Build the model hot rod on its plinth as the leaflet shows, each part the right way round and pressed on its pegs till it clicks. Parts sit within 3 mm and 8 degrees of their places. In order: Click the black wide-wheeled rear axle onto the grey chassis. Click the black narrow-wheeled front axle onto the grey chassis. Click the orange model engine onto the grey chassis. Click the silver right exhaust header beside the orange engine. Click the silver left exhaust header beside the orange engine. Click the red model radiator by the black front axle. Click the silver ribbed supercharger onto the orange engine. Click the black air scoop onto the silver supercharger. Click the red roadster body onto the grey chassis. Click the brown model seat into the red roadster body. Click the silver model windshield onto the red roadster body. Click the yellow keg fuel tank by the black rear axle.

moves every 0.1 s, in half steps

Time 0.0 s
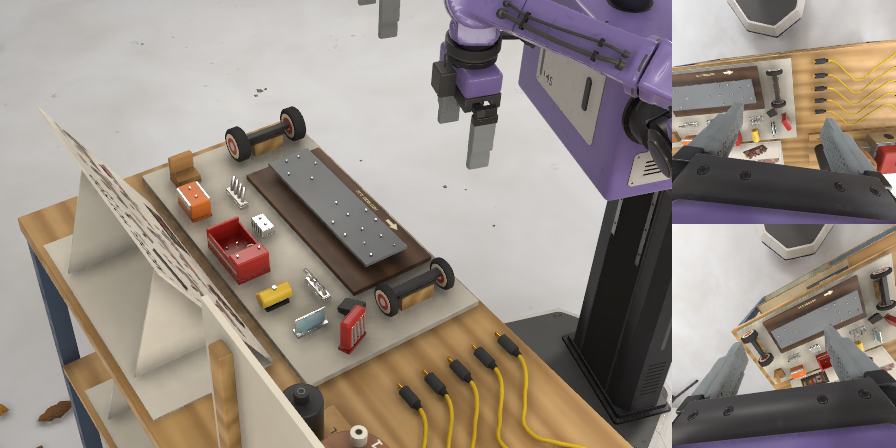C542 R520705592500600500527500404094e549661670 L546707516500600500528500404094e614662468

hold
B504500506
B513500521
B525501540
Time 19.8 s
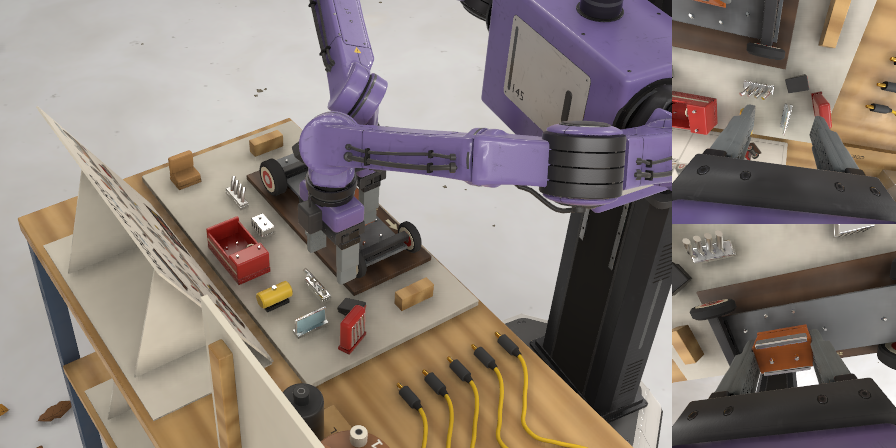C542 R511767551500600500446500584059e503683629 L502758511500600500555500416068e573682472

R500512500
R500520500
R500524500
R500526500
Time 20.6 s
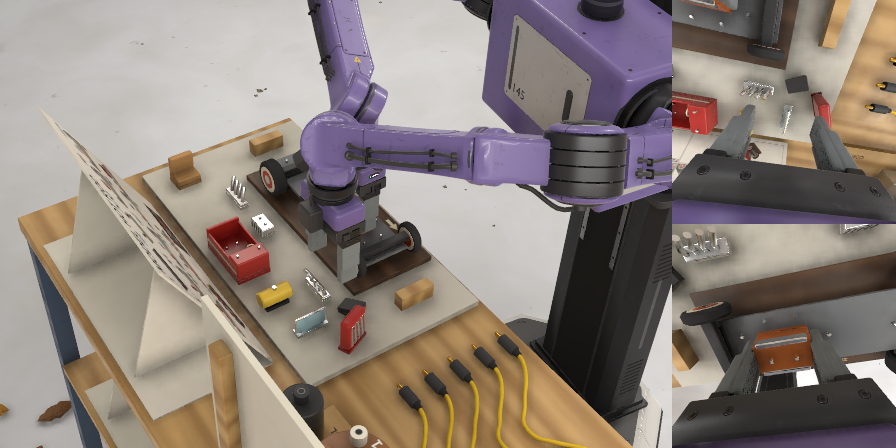C542 R511771551500600500446500584059e503685628 L502758511500600500554500416068e573681472

R500522500
hold
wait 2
R502508500
R502498500
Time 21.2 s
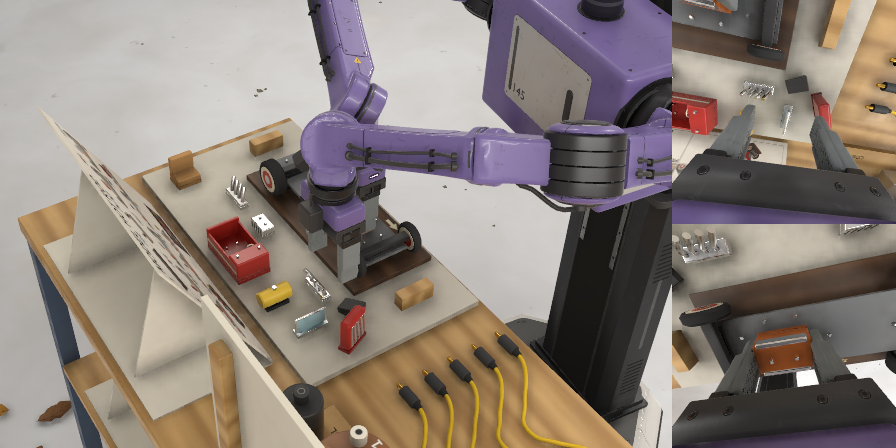C542 R511772551500600500446500584059e502685628 L502758511500600500554500416068e573682472

R502494500
hold
hold
hold
R502496500500500500510
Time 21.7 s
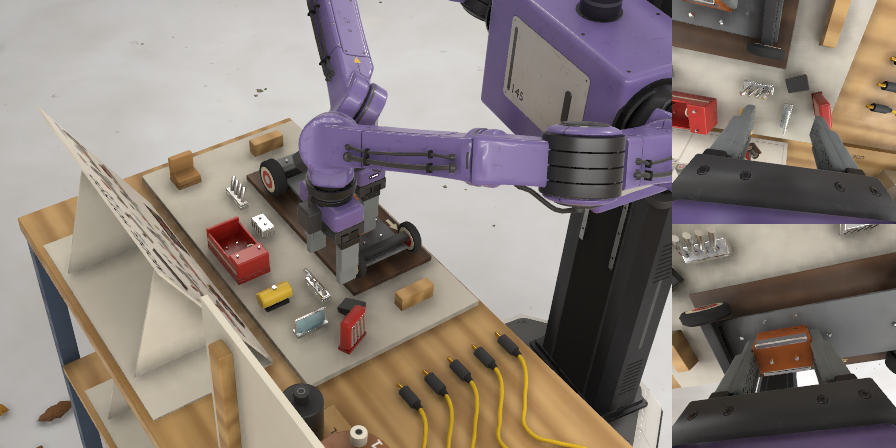C542 R511772551500600500446500584059e503685628 L502758511500600500555500416068e573682472

R502496500500500500508
hold
hold
R500496502
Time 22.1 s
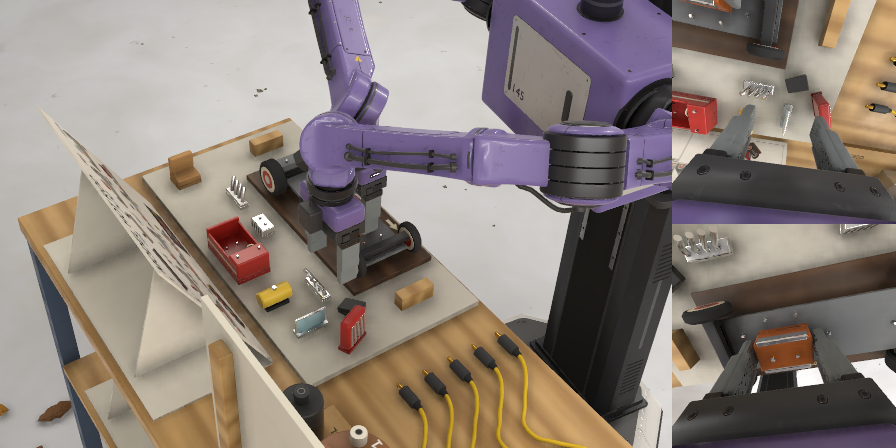C542 R512771551499600500446500584067e503685629 L502758511500600500555500416068e573682472

R500470502
R498438502
R480406510
R457392523 L500500502
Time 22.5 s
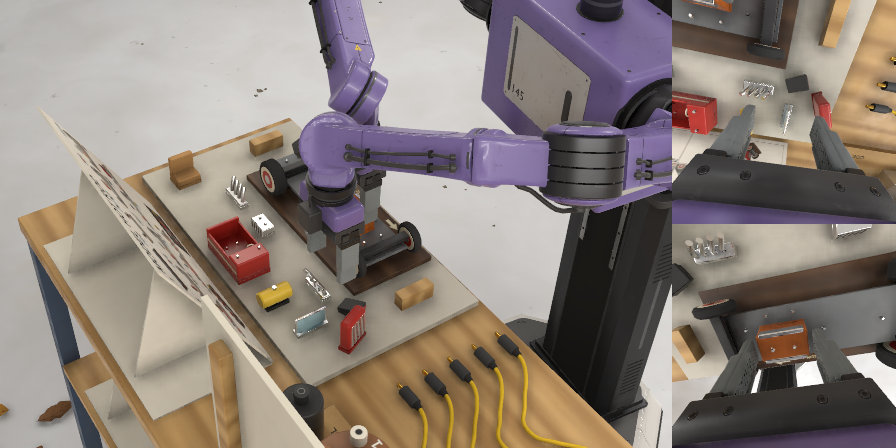C542 R511764551500600500446500584067e504682631 L502758511500600500555500416068e573682472

R421418542 L496508506
R390458561502500498506 L492518514
R366496573 L483536528
R354516581 L475550539
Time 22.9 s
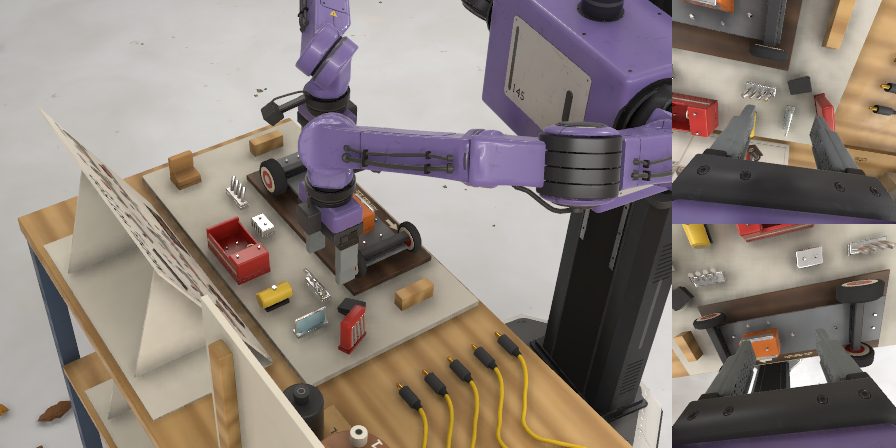C542 R498755559500600500446500584073e506679640 L501760512500600500555500416068e572683473

R350524582 L471558545
R352530582500498502500 L473558543
R360546579 L479546536
R374562569 L483534526
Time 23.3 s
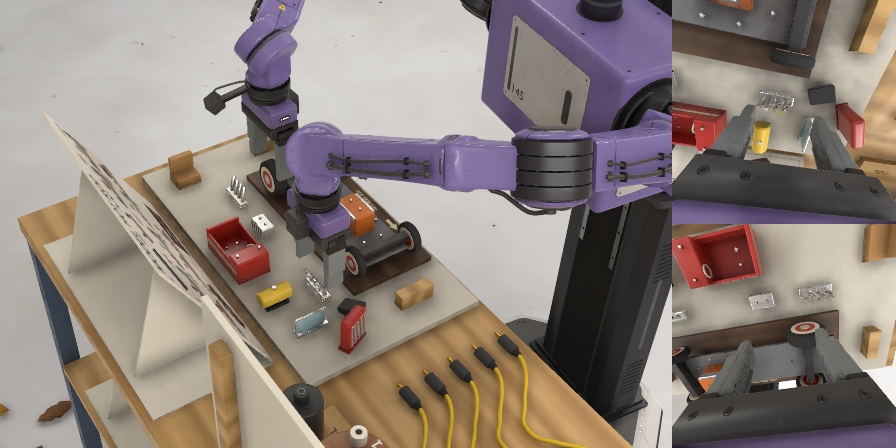C542 R475759570500600500446501584073e505683646 L497769518500600500555500416068e566688478

R409574552
R443574533
R474556515
hold
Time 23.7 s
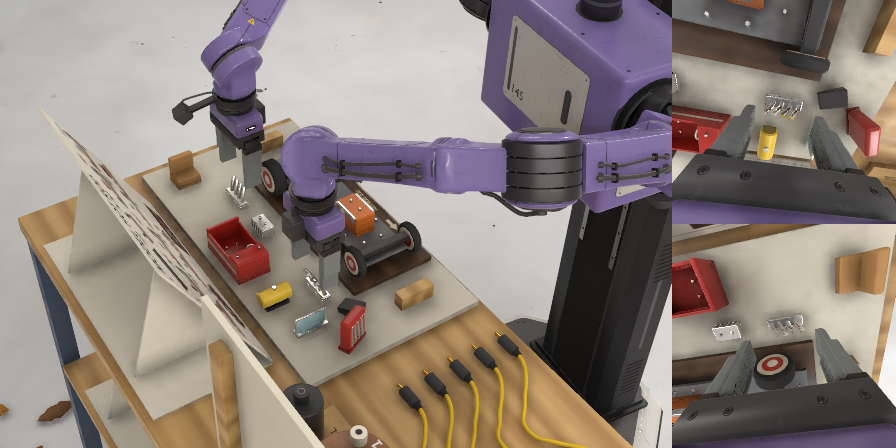C542 R464769577500600500446500584073e503689647 L496771520500600500555500416068e564689480

hold
hold
hold
hold
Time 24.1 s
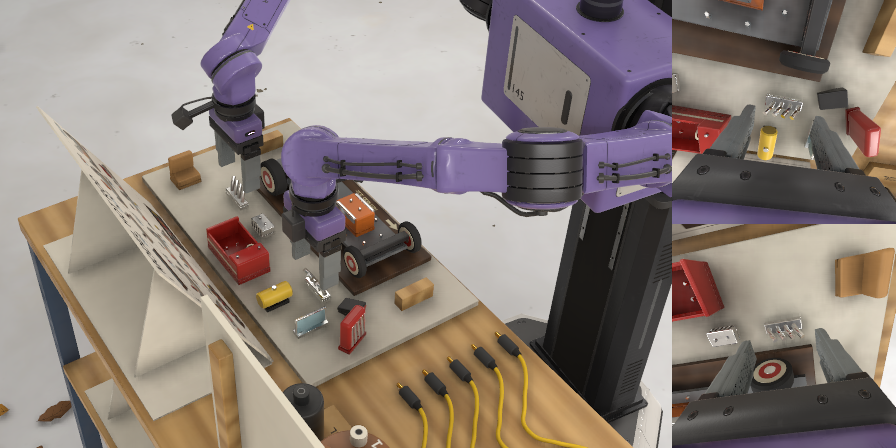C542 R463771577500600500446500584073e503690646 L496771520500600500554500416068e564689480

L500514500
L498530502500502500500
L498546502
L498554500
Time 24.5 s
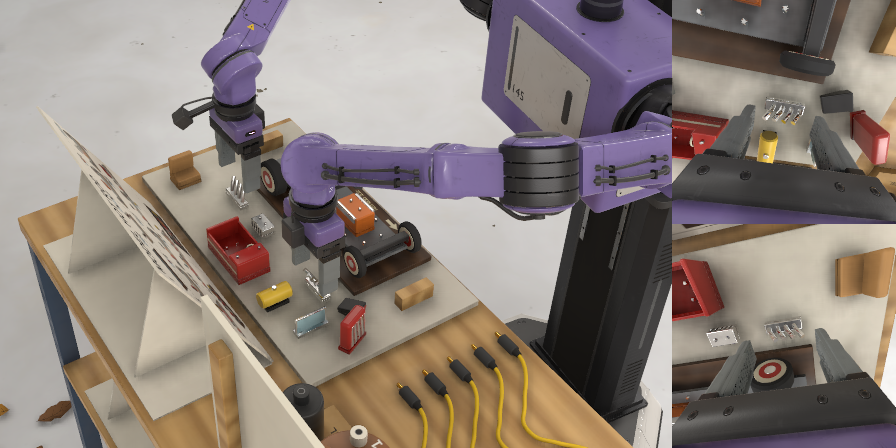C542 R463771577500600500446500584073e503690646 L495775521500600500554500416068e563691480

L500554500
L500548498
L500532500
L500518500
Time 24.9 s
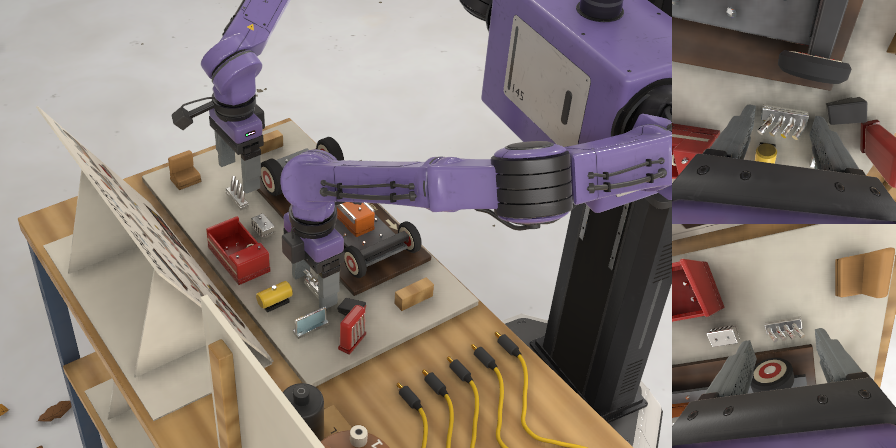C542 R463771577500600500446500584073e503690646 L495782520500600500554500416068e562695480

hold
hold
hold
L502500500500500500460
L502500500500500500460
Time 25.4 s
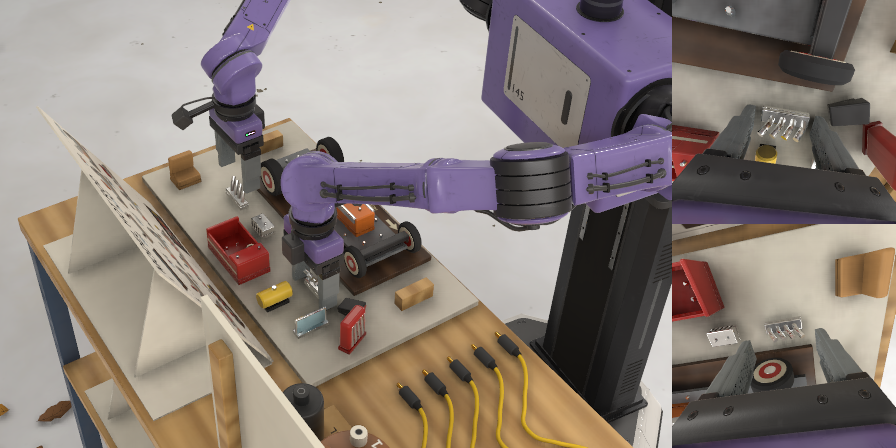C542 R463771577500600500446500584073e503690646 L495783521500600500554500416057e562696480

L500500500500500500460
L500500500500500500490
L500486500500500500490
L500460500500500500490
L502424504
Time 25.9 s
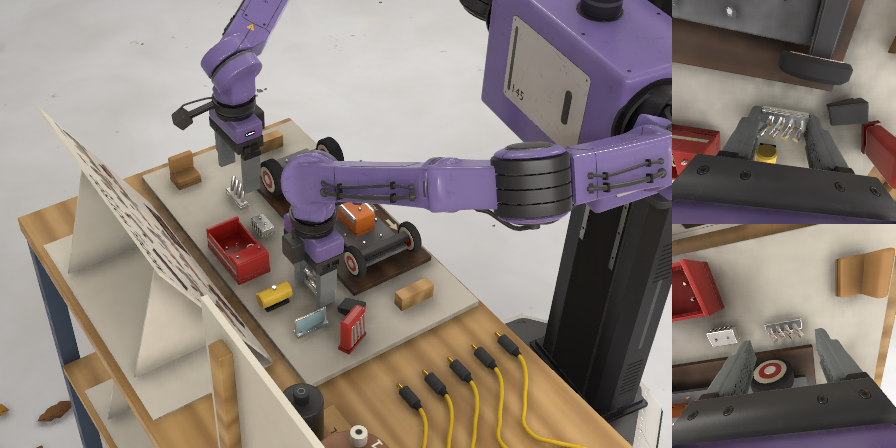C542 R463771577500600500446500584073e503690646 L495781521500600500554500416053e562695480

L504388512e520434504
L513382538
L526402577
L537442613
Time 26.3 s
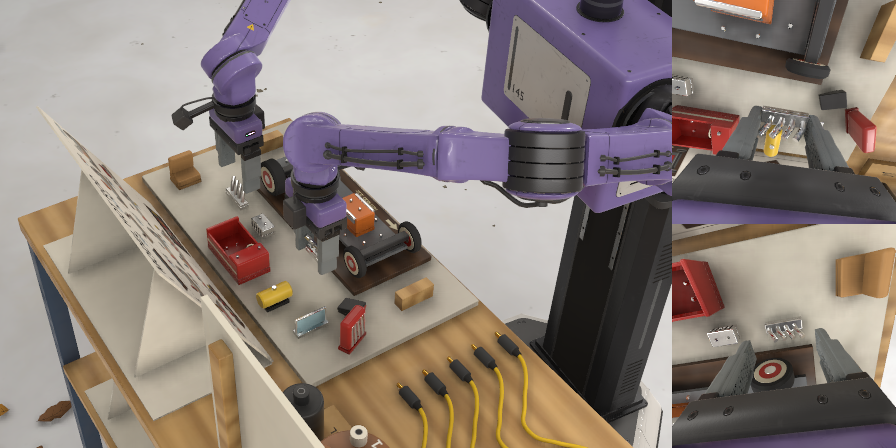C542 R463771577500600500446500584073e503690646 L497765525500600500554500416053e564686481

L545480633
L541510625
L532532593
L521536559
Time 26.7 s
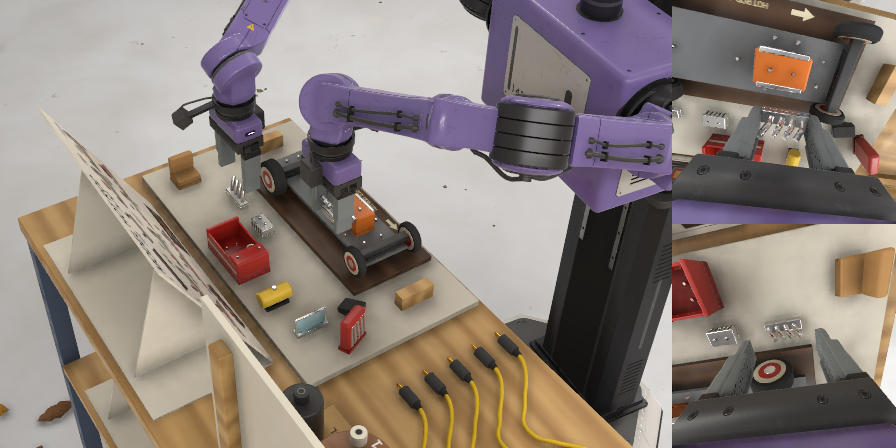C542 R463771577500600500446500584073e503690646 L502764543500600499554499416053e561684489

L511528528
hold
hold
hold
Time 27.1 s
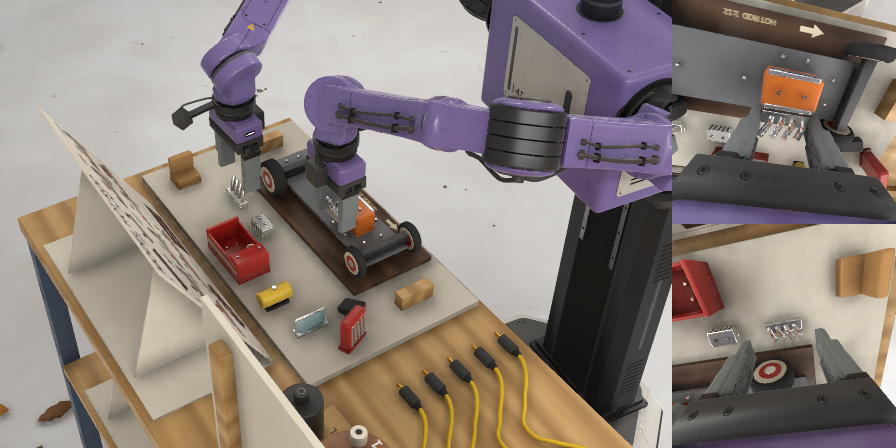C542 R463771577500600500446500584073e503690646 L504768547500600500554500416053e560685490

L500500500
hold
R498508500 L500508498
R498520500500502500500 L500520498
R498536500 L500530498
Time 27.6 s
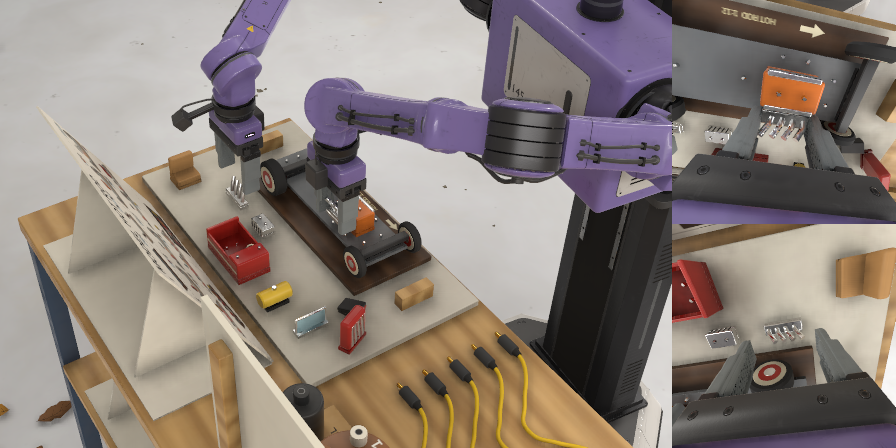C542 R463772577500600500446500584073e503690646 L504769546500600500554500416053e560686490

R498550500 L500532500
R498554500 L500530500
R500552500 L500528500
R500540500500500500500 L500526500
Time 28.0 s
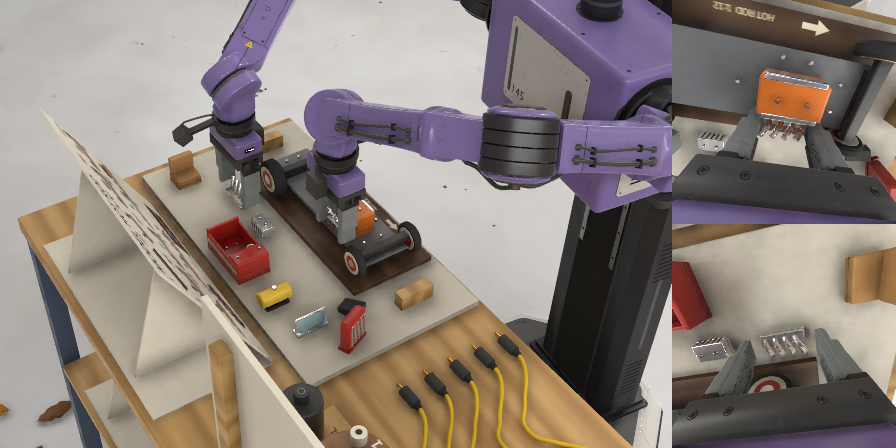C542 R463780577500600500446500584073e502693645 L504773546500600500554500416053e559688490

L500522500
L500524500
hold
hold
hold
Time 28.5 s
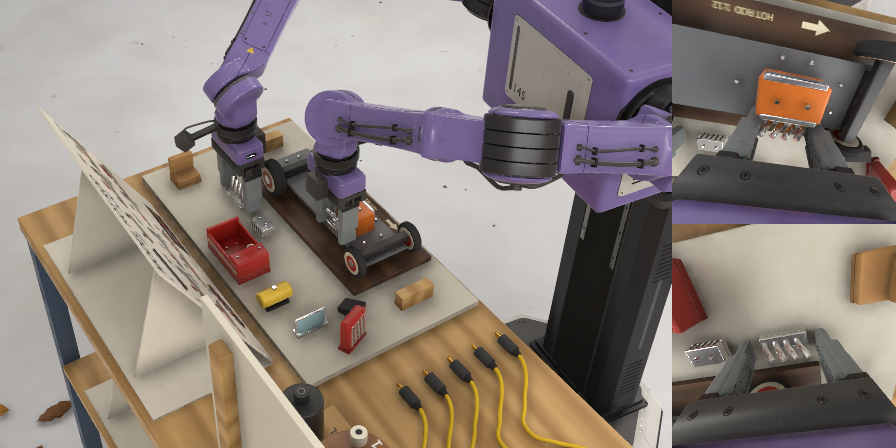C542 R463782577500600500446500584073e501695644 L504774546500600500554500416053e558689491

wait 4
R494504500
hold
hold
hold
R496502498
hold
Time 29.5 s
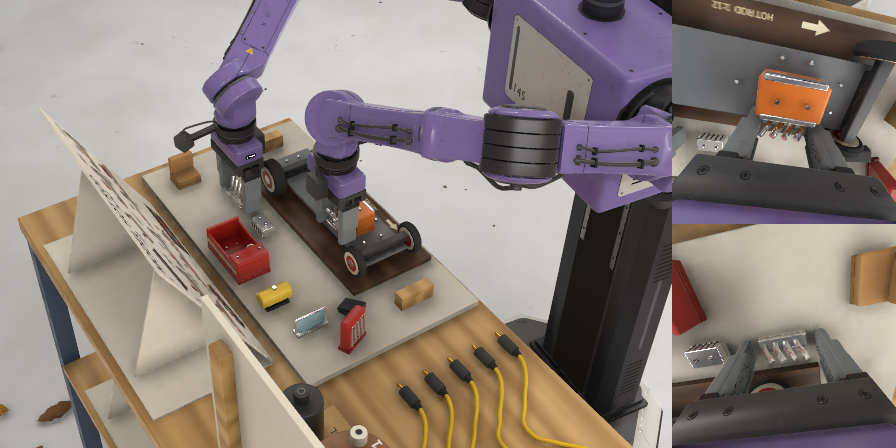C542 R463782577500600500446500584073e501695644 L504774546500600500554500416053e558689491

hold
L500510500
L500500500
L500498500
hold
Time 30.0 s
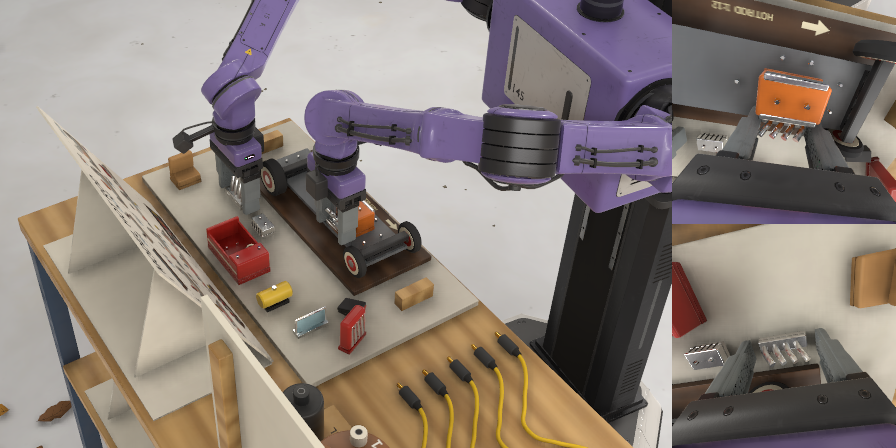C542 R463783577500600500446500584073e501695644 L504774546500600500554500416053e559689490

hold
hold
hold
R500500500500500500460 L500498502500500500510
R500500500500500500460 L500498502500500500508
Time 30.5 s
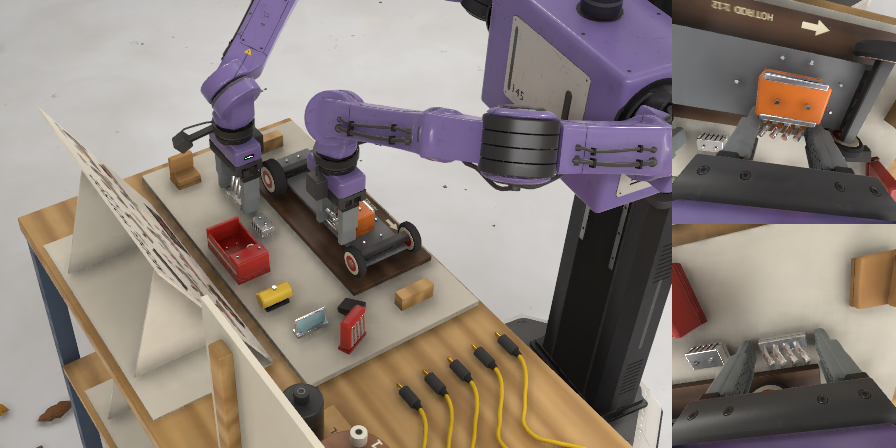C542 R462783577500600500446500584059e501695644 L504774546500600500554500416063e559689490

R500500500500500500460
R500500500500500500490
R500496500500500500490 L500496500
R500472500500500500490 L500478498
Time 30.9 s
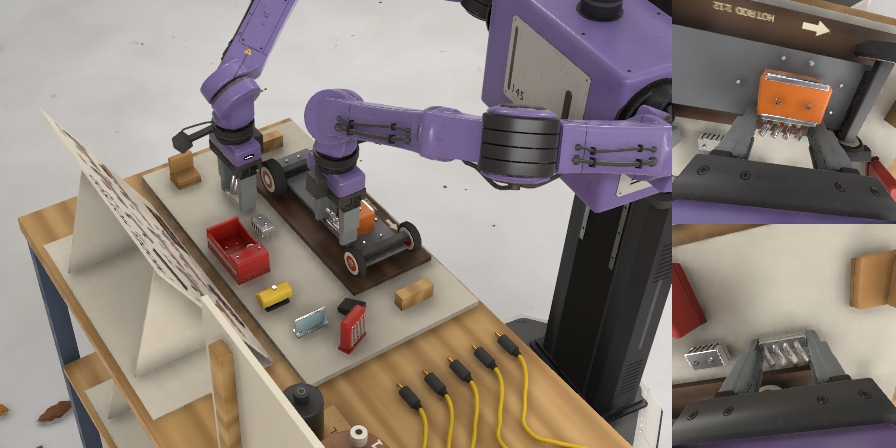C542 R462783577500600500446500584053e501695644 L504773546500600500554500416061e559688491

R502442500 L500454498
R508402498 L500420498
R522376493 L502394494
R552378481 L505392470500496500500
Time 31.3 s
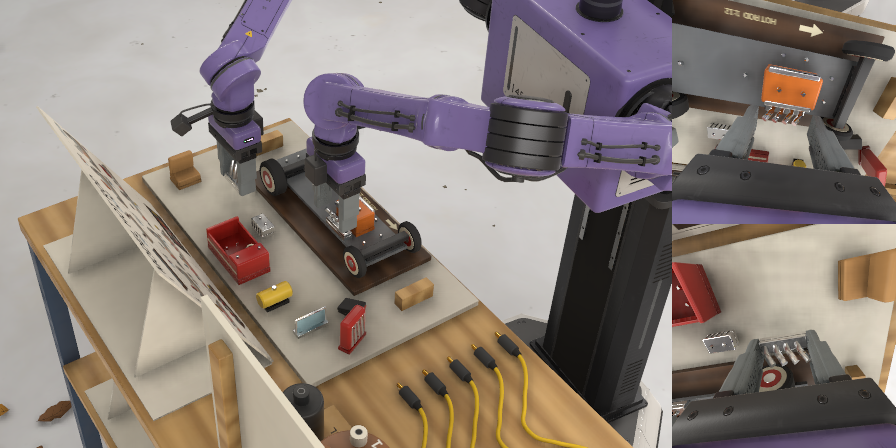C542 R463772577500600500446500584053e503690646 L504764546500600500554500416061e561684490

R587394468 L509408440500492500495
R619420457 L512450406500482500500
R637440449 L513488382500474500484
R647454446 L515518370500468500500e552498425
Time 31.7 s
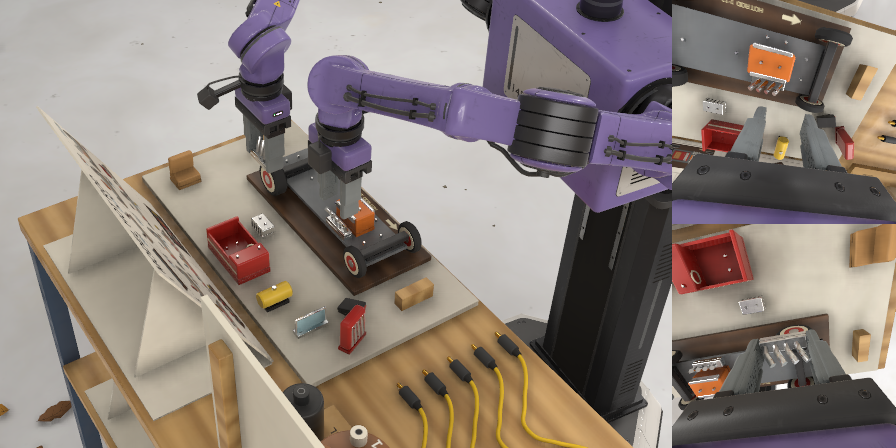C542 R477757571499600500446500584053e506682648 L505754535500600500559500420042e567679482

R649460446 L515532364500464500497
R651462446 L515538364500460498500
R651464446 L517540364500460498500
R649480446 L517538368500462498500
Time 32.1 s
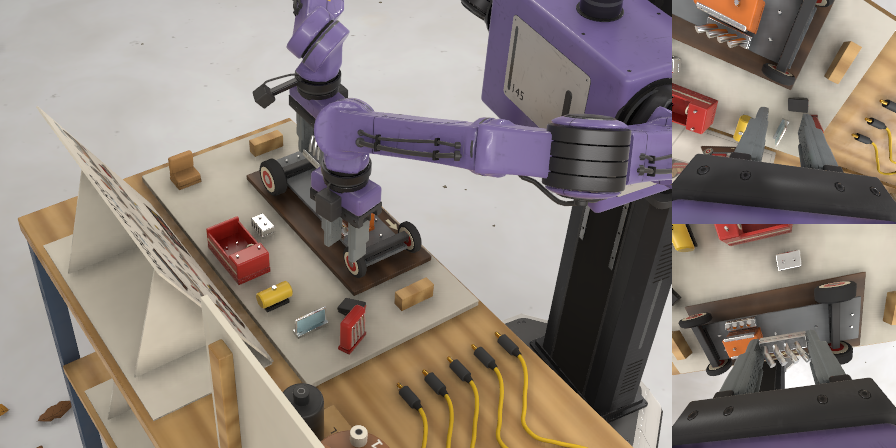C542 R499751563499600500446500584053e508678645 L507758515500600500574500433039e575680472

R641504447 L517538374500468500500
R607550461 L513530394498476500500
R571592476 L508524420498484500500
R536606489 L505514452
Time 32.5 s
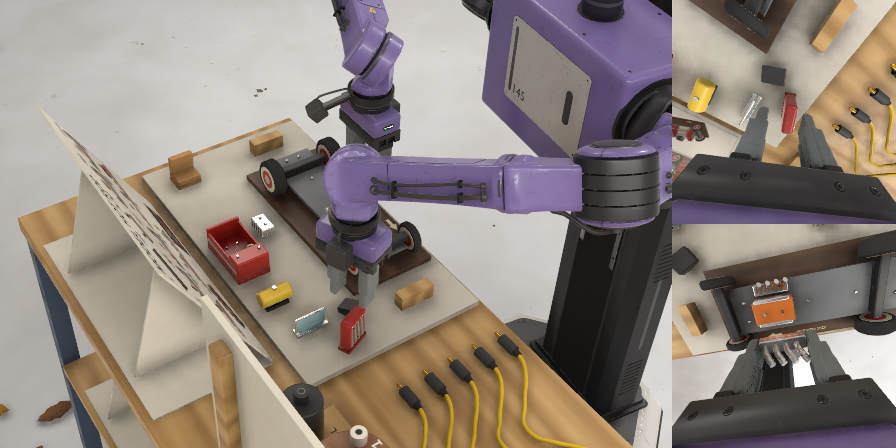C542 R517755557499600501446499584053e507677636 L510763498500600500583500444039e582683464

R516596496
R506564498
R504534500
hold
